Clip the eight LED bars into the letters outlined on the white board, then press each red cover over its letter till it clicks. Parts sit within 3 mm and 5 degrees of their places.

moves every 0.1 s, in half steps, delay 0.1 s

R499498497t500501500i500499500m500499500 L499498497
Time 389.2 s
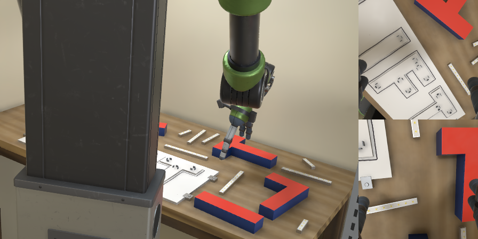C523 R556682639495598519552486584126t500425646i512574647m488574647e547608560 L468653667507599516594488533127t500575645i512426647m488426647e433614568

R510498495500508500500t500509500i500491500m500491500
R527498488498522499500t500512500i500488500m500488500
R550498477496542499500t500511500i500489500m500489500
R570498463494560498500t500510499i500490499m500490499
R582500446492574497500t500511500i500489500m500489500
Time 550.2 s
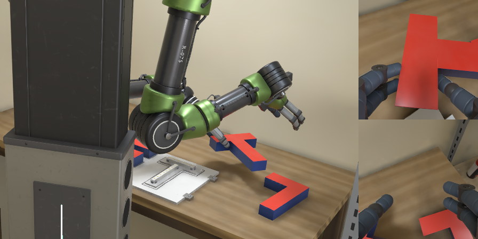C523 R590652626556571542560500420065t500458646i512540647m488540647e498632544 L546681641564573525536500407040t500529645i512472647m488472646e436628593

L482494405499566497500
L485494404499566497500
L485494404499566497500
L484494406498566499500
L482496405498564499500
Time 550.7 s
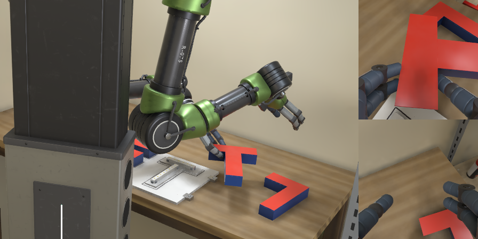C523 R590652626556571542560500420065t500458646i512540647m488540647e498632544 L543680622569572494491500400040t500529645i512472647m488472646e437628593

L483496407498562499500
L486494419498554499500
L489496435498544499500
L491496459498528499500
hold
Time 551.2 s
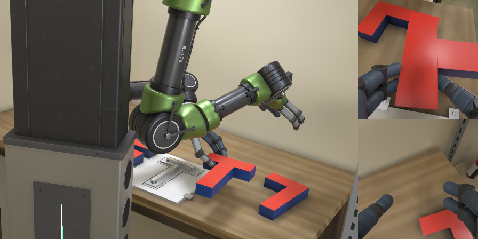C523 R590652626556571542560500420065t500458646i512540647m488540647e498632544 L540679604561572467453500412040t500529645i512472647m488472646e442626593

hold
hold
hold
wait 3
L498500499
hold
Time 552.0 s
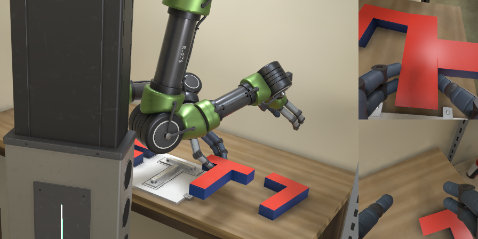C523 R590652626556571542560500420065t500458646i512540647m488540647e498632544 L540679601559572463448499415040t500529645i512472647m488472646e443625593

hold
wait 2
B505505500
B514514500
B524525500
B532533501
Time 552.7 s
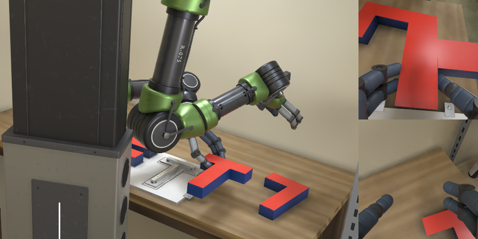C523 R588652629556571543560501420065t500458646i512540647m488540647e496632547 L538679604559572463448500415040t500529645i512472647m488472646e441625596

B538539501
B542542501
B543543500
B540541500
B535536500
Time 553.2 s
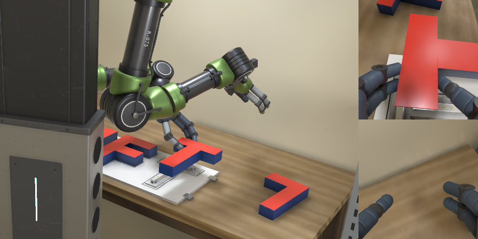C523 R567652656556571542560500420065t500458646i512540647m488540647e478632570 L517679631560571463448499415040t500529645i512472647m488472646e423625619

B529529501
B521521501
B511511500
hold
hold
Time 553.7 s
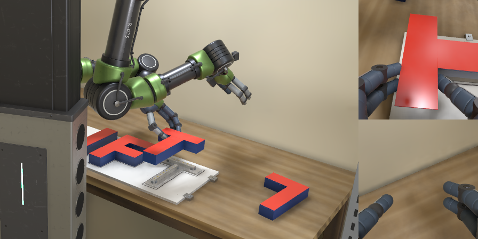C523 R557652670556571542560499420065t500458646i512540647m488540647e465632586 L507679645560571463448499415040t500529645i512472647m488472646e411625635

hold
hold
hold
hold
hold
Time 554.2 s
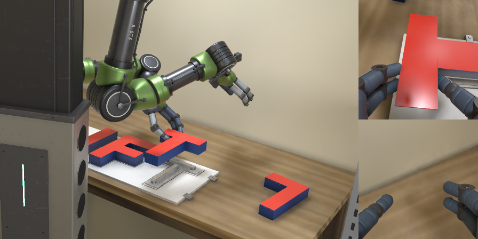C523 R558652669556571542560500420065t500458646i512540647m488540647e466632586 L508679644559572463448499415040t500529645i512472647m488472646e411625635

hold
hold
L500526494
L499554491502502501500
L498574493
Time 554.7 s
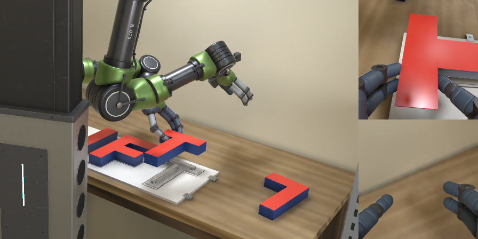C523 R558652668556571542560500420065t500458646i512540647m488540647e466632586 L508681643559572463448499415040t500529645i512472647m488472646e411625635

R496498501 L498574495
L498554495
hold
hold
L498502499
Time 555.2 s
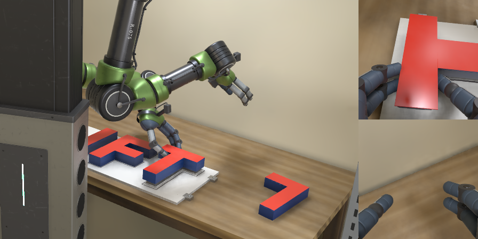C523 R558652669556571542560500420065t500458646i512540647m488540647e466632586 L508693643559572463447500415040t500529645i512472647m488472646e414623637

hold
hold
L498500499500498500500
L498504499500496500500
L498508499
L497510497
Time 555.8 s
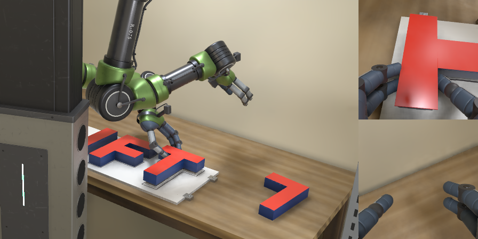C523 R558652669556571542560500420065t500458646i512540647m488540647e466632586 L508694643559572464448500414040t500529645i512472647m488472646e414623637

L498512499
L498512499
hold
hold
hold
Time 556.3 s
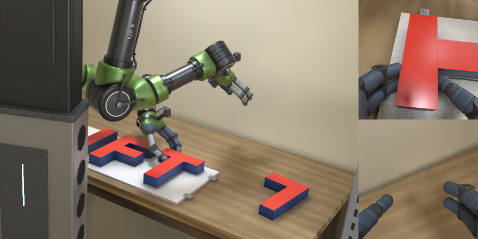C523 R558652669556571542560500420065t500458646i512540647m488540647e466632586 L508696643559572464449500414040t500529645i512472647m488472646e415623637

hold
Lt500488497i500510497m500510497
L499496497t500501500i500501500m500501500
Lt500502500i500499500m500499500
Lt500502500i500497500m500497500
L496496499t500503500i500496500m500496500
L496492499t500506500i500493500m500493500
L496472499t500506500
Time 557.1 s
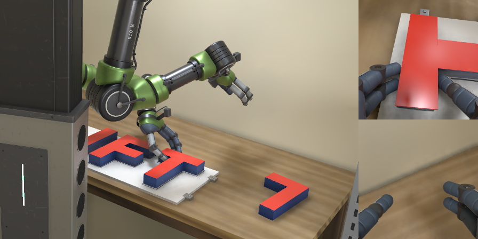C523 R558652669556571542560500420065t500458646i512540647m488540647e466632586 L508696643559572464449500414047t500532645i512469647m488469647e415623637

L499450497
L498446489
L498454476
L495472454
L496484433
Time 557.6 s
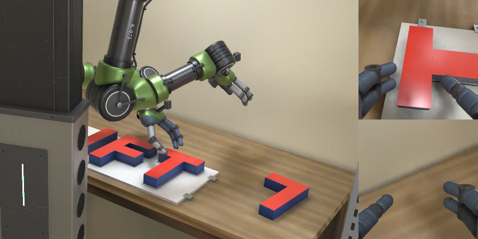C523 R558652669556571542560500420065t500458646i512540647m488540647e466632586 L508689642559572464449500414058t500538645i512464647m488463647e412625635

L492494419
L493498411
L491502410
L492506413
L494510437
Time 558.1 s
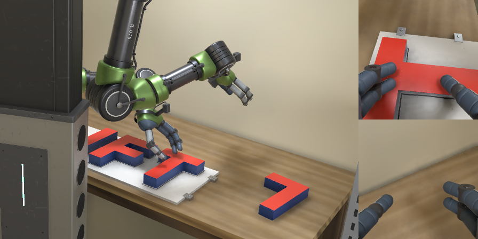C523 R558652669556571542560500420065t500458646i512540647m488540647e466632586 L507687627559572465449500414058t500538645i512464647m488463647e406629627

L495516465
L496522486
L498526495
L497528497
L495532496
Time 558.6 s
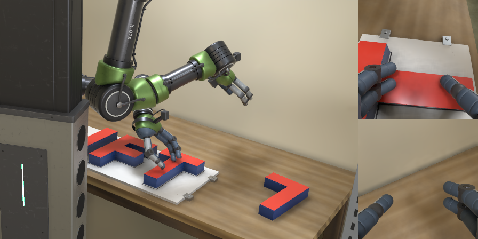C523 R558652669556571542560500420065t500458646i512540647m488540647e466632586 L507689619560572465449501414058t500538645i512464647m488464646e404630624

L495532496
Lm500498503
Lm500497504
hold
Lm500495505
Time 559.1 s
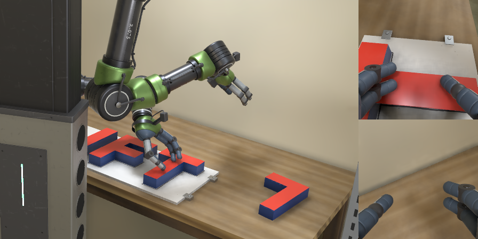C523 R557652669556571542560500420065t500458646i512540647m488540647e466632586 L507690619562571466449504414057t500538645i512464647m488466644e404630624

hold
R505502498500502500500t500497500i500503500m500503500 L494524494t500502501i500497500m500491505
R520510486500514500500 L494508494m500490505
R538522469500530500500m500503500 L493488495i500498500m500490505
R560538444499550502500 L490468505494496506500t500501500m500490504
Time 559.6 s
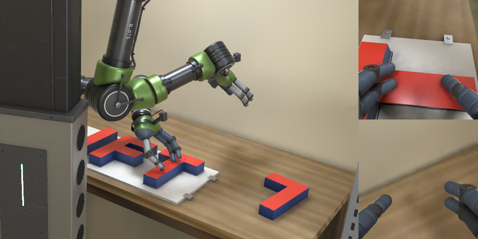C523 R559653667558571540557500418070t500456646i512543647m488543647e466632586 L506689619561572467449504414060t500540646i512461647m488464647e403630624

R575550424499568502500 L481448519494490504500m500491502
R582556410499578502500 L458426542496478501500m500498499
R582560399500582500500 L430418562498466499500m500504497
R578560392500584500500 L409418579498458499500m500505497
R574560386500586500500 L398422585498452499500m500504498
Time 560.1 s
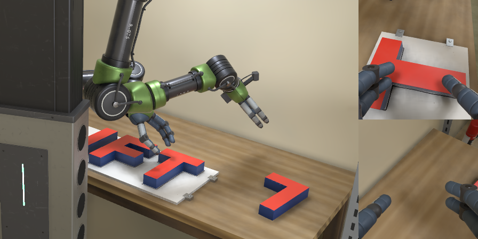C523 R575664651568573509514500401071t500455646i512543647m488543647e464632586 L500678626564572473460500408064t500540646i512461647m488458648e395632622

R570562383500586500500 L396430591498448499500
R565566379500586500500 L395434595501446498500
R560570377501584498500 L394438597501446498500
R553574379501580498500 L394438597501446498500
R539572401501564498500 L394438597500446500500
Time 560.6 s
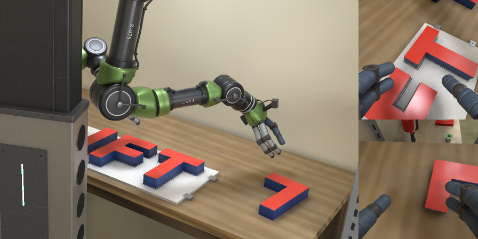C523 R588678626561574471457500410071t500455646i512543647m488544647e467633590 L479664646570572496494500400063t500540646i512461647m488461647e375635614

R524564430501546498500 L394438597500446500500
R512546460 L394440599500446500500
R505524480498512499500 L392440598501444498500
L394440599503444499500
L394440599502444501500
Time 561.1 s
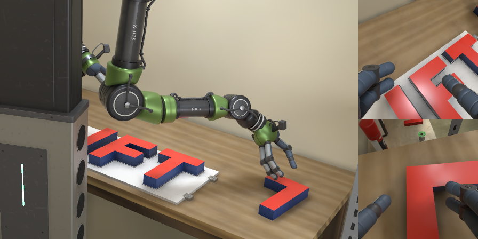C523 R592688615552573456435500424071t500455646i512543647m488544647e473634593 L459652666567571521531499405063t500540646i512461647m488461647e368634604

L394440599502444501500
L396440599502446501500
L396440599502446501500
L395440601502446501500
L398440600502444501500
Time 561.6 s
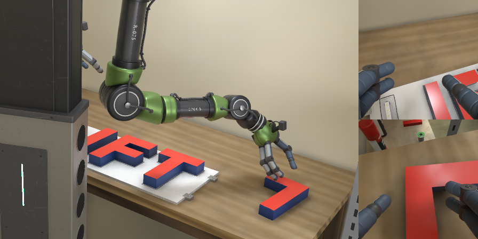C523 R592688615552573456435500424071t500455646i512543647m488544647e473634593 L438640687555571544563499423063t500540646i512461647m488461647e371633600

L401442597502446501500
L414450582502454501500
L432460563502464501500
R499500497 L457474538
L477486517500488500500
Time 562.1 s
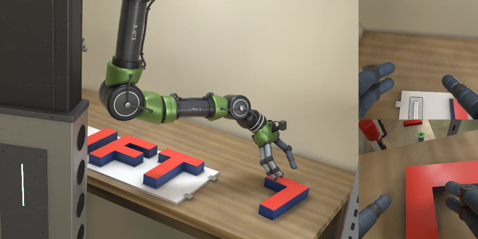C523 R592688615552573456435500424071t500455646i512543647m488544647e473634593 L421631704538571559584499446063t500540646i512461647m488461647e375634606

hold
L496498501
hold
hold
R498518499t500505500i500495500m500495500
R498536499
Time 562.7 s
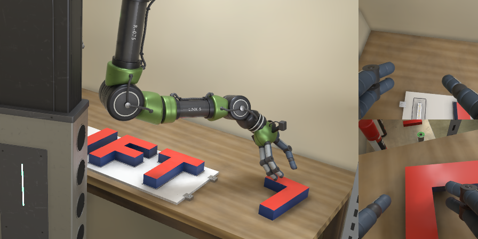C523 R592688615552573456435500424071t500455646i512543647m488543647e473634593 L419630706536571560586499449063t500540646i512461647m488461647e375634608

R498548499
R498550499t500505500i500495500m500495500
R498542499t500505500i500495500m500495500
R499530497t500505500i500495500m500495500
R499518497t500505500i500495500m500495500
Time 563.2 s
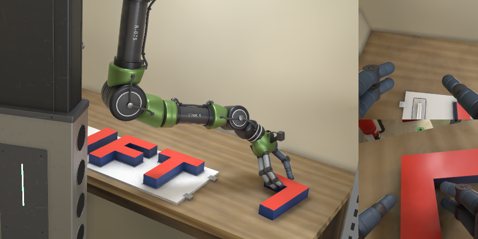C523 R592697615552573456435500424056t500463646i512536647m488536647e474634594 L419630706536571560586499449063t500540646i512461647m488461647e375634608

R499508497t500505500i500495500m500495500
Rt500505500i500494500m500494500
Rt500505500i500494500m500494500
Rt500506500i500494500m500494500
Rt500501500i500499500m500499500
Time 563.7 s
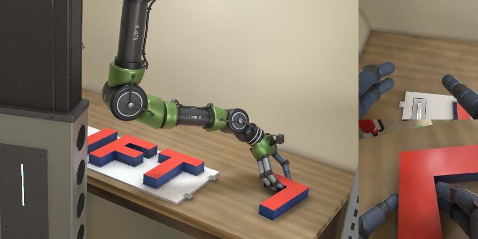C523 R592698615552573456435500424043t500469646i512529647m488529647e475634594 L419630706536571560586499449063t500540646i512461647m488461647e375634608

Rt500510497i500493498m500493498
Rt500519494i500486496m500486496
Rt500525491i500480494m500481494
hold
R499494497t500524492i500480494m500480494
R498470499
